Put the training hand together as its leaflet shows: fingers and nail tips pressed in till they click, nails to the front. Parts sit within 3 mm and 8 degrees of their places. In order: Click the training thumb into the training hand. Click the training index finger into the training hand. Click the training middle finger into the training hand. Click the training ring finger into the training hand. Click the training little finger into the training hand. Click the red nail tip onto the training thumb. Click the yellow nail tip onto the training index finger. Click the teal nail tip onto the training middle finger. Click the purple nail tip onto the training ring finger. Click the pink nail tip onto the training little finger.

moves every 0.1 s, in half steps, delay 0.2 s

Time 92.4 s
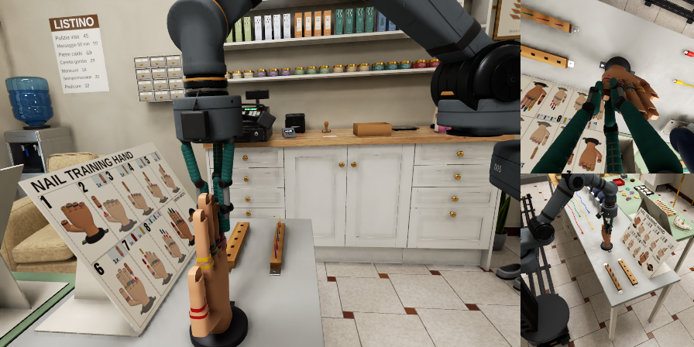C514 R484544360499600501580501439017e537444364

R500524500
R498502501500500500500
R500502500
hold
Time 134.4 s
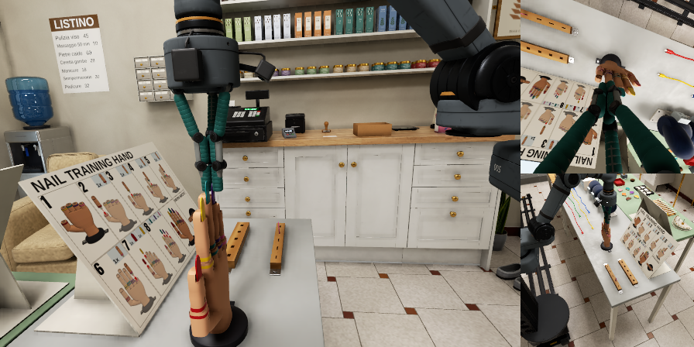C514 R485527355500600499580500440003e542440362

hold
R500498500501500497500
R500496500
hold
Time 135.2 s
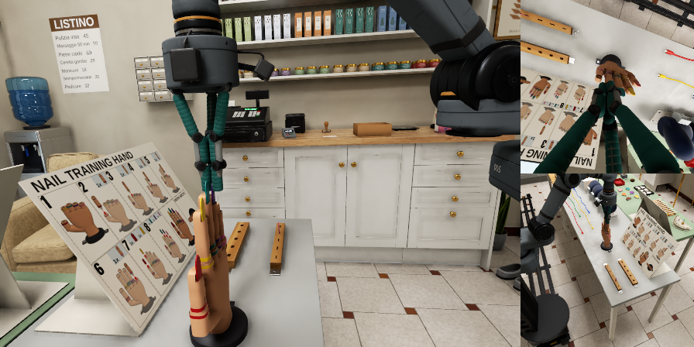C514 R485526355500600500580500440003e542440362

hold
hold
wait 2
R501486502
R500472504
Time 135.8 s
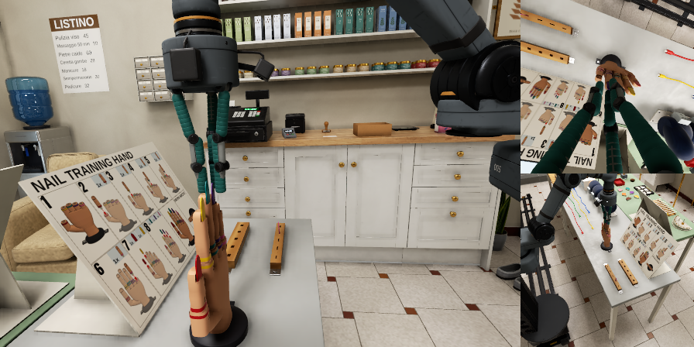C514 R485526355500600500580500440015e542440362

R504466516
R511472528
R518484547
R526502561
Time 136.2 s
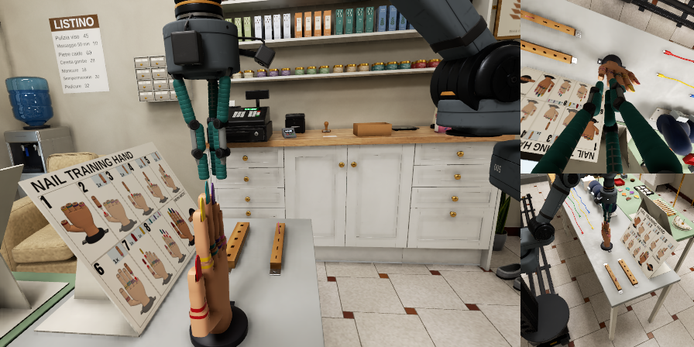C514 R486521357500600500580500440015e543439363

R529524575
R531542583500500500510
R531554588
R531560588
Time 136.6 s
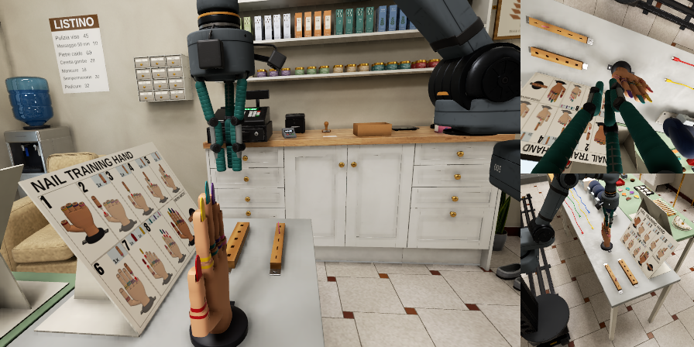C514 R492525374500600500580500440015e549436373

R531562588
R530564586
R530566586
R532566585
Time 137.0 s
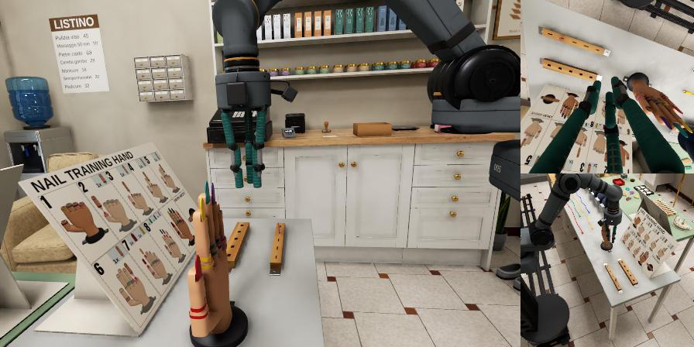C514 R498538393500600500580500440025e550437385

R532566585
R531566583
R531566583
R531566583
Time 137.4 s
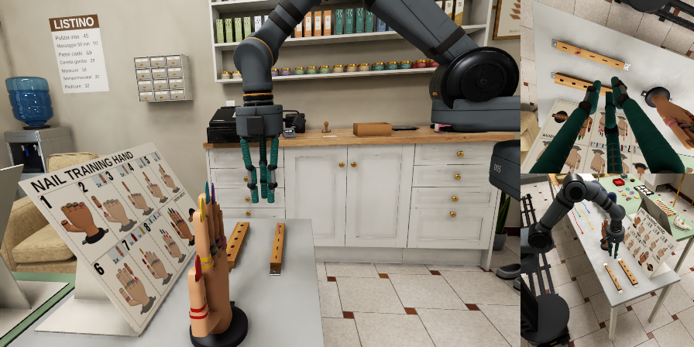C514 R504551409500600500580500440025e549440394

R529558575
R525550564501500502500
R517536545
R511522528
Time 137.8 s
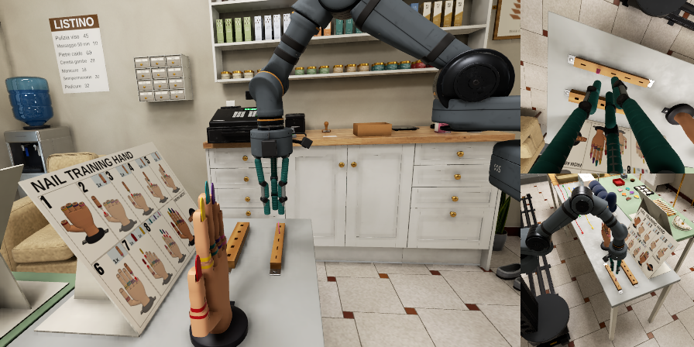C514 R511565426501600500580499440025e547448408

R505510513
hold
hold
R501506502500498500492
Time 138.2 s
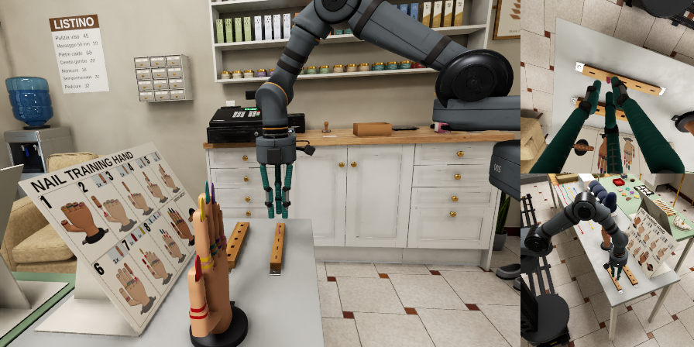C514 R513569431500600500580500440025e547451413

R502516504
R502526504
R501532502
R500524500
R500514500500500500483
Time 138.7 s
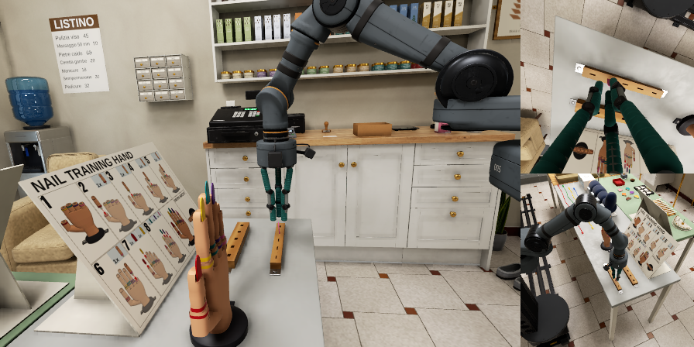C514 R513572432500600500580500441017e546453414

R500506500
hold
hold
hold
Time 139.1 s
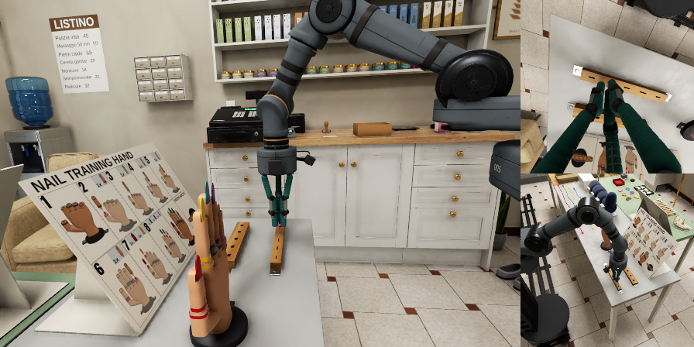C514 R513576432500600500580500441006e545456415

hold
R500502500
hold
hold
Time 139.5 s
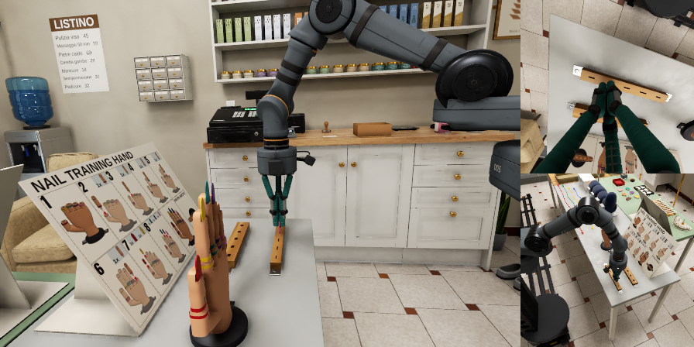C514 R513576432500600500580500441003e545456415

R499488498
R497472495
R490456478
R484446458
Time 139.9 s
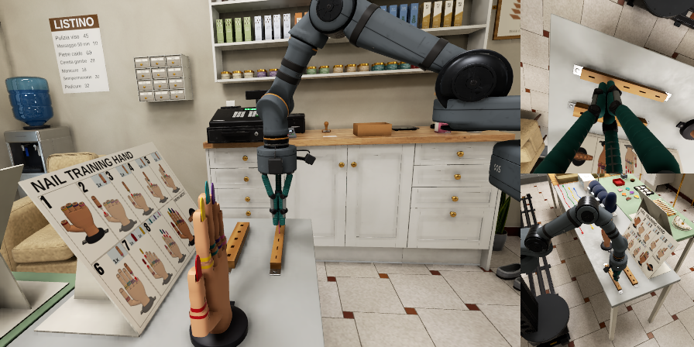C514 R513575432500600500580500440003e545455415

R476438438
R471434425
R469434417
R468436415
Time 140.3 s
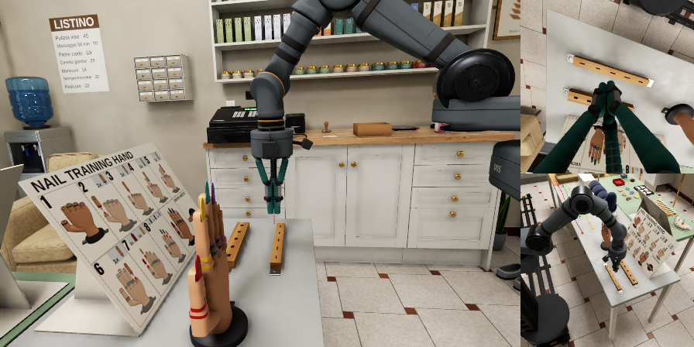C514 R509562421499600500580501441003e547447407

R468436415
R467436413
R467438413
R466438412
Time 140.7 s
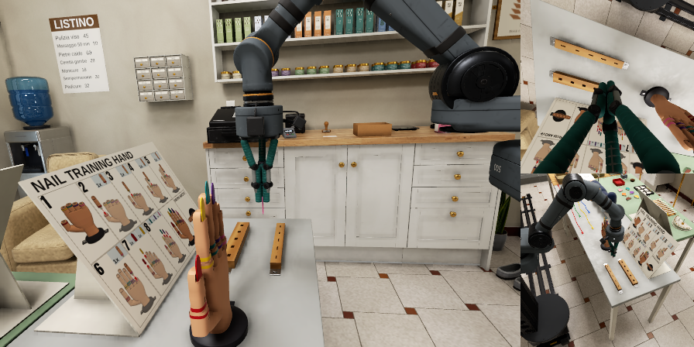C514 R502548403500600500580500441003e549440393

R466440412
R466442412
R466444412
R467450413500500500500
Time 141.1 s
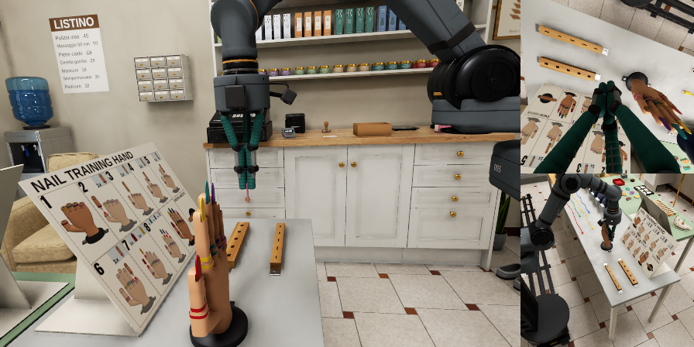C514 R495534384500600500580500441003e549437381

R471462425
R476476438
R481494456
R487510471
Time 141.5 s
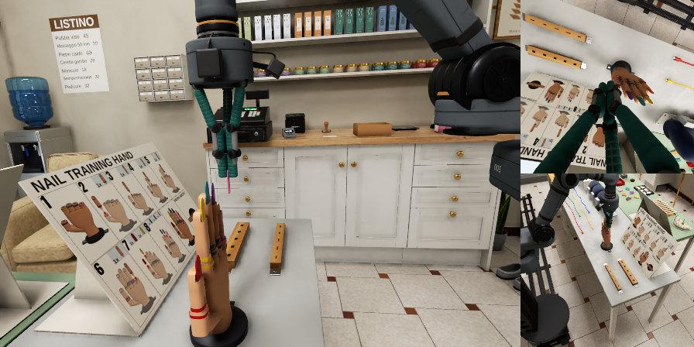C514 R489524366500600500580500441003e547437370

R493510488
hold
hold
R500502500
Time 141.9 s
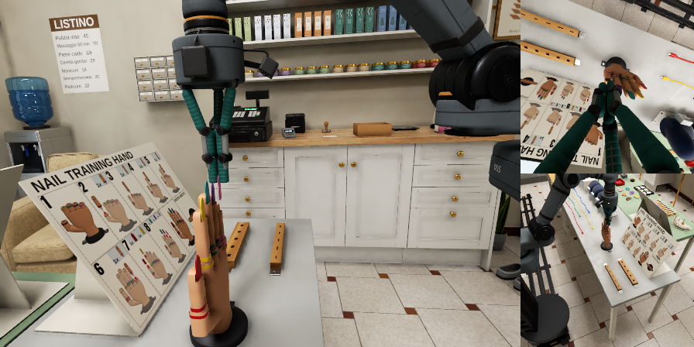C514 R487525361500600500580500440003e544439366

R498506501
R496510502
R497510504500502500500
R499510503
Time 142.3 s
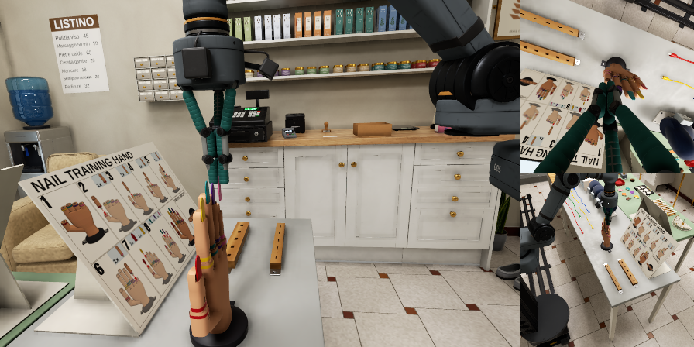C514 R486526361500600500580500440003e544439366

R500512500
R497510499
R497510499
R498510501
